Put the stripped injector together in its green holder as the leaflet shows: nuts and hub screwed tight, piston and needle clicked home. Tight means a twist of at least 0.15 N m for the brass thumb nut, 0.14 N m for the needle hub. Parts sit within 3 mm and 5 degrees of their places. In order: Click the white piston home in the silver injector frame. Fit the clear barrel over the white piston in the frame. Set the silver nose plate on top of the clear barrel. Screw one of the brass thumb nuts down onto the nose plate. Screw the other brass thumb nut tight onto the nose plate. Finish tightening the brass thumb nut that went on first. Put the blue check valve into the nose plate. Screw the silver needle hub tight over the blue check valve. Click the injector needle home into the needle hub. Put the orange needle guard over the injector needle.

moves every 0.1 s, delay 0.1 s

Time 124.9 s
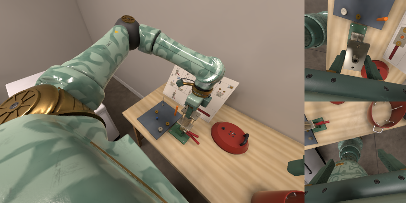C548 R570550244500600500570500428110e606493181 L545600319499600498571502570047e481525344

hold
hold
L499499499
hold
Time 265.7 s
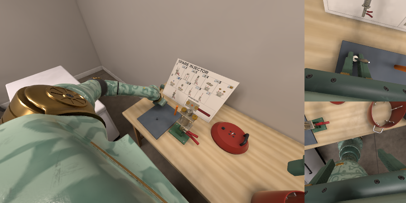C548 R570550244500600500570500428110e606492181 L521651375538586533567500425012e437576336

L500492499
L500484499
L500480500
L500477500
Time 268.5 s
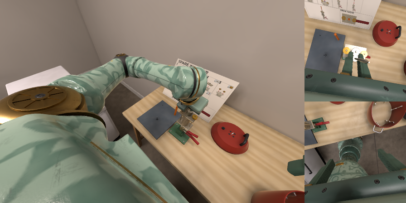C548 R570550244500600500570500428110e606492181 L544588318536586535567503426012e472556346

L504507503
hold
hold
hold
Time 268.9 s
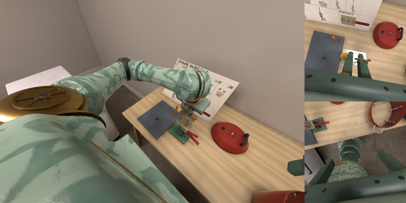C548 R570550244500600500570500428110e606492181 L545590320536586536567503426012e472558345

hold
L500500500
L500501500
L500503500
L500504500
L500505500
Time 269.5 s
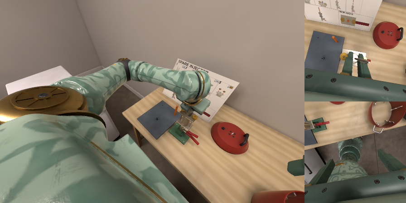C548 R570550244500600500570500428110e606492181 L545591320536586536567503426012e472559345

L499505500
L499505499
L500504500500500499500
L500504500
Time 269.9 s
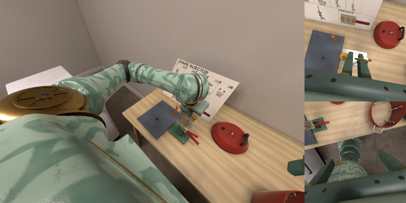C548 R570550244500600500570500428110e606492181 L545593320536586536567503426012e471560345

L499506500
L500500500
hold
hold
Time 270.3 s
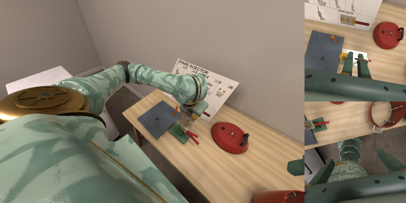C548 R570550244500600500570500428110e606493181 L546593320537586536567503426012e471560345

hold
hold
hold
L500503500
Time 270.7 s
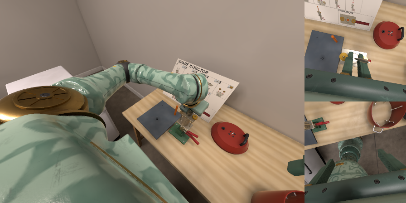C548 R570550244500600500570500428110e606492181 L546593320537586536567502426012e471560345

L499505500
L499508499
L500510500
L500511500
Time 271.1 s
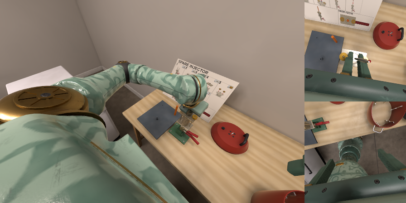C548 R570550244500600500570500428110e606493182 L546594320538585537567502426012e471561345

L499512500
L499512500
hold
hold
L500508500
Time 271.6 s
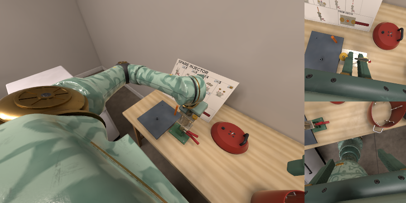C548 R570550244500600500570500428110e606493182 L546594320538585537567502426012e470562345

L500504500
L500501500
L500498500
hold
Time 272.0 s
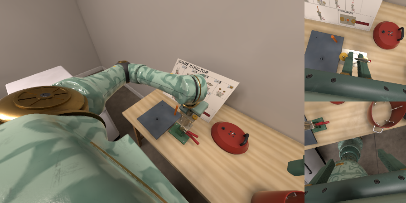C548 R570550244500600500570500428110e605492181 L545594320537586536567502426012e471561345

hold
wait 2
L500499499500500500515
hold
L499500500
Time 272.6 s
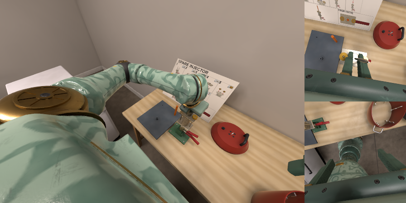C548 R570550244500600500570500428110e606492181 L546593320537586536567502426027e471560345

hold
hold
hold
L491490491493500507500
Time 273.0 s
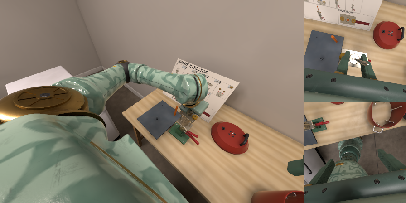C548 R570550244500600500570500428110e606492181 L546594320537586536567502426027e471561345

L484477483486500513500
L483459483486500513500
L487446487489500510500
L492439492494500506500
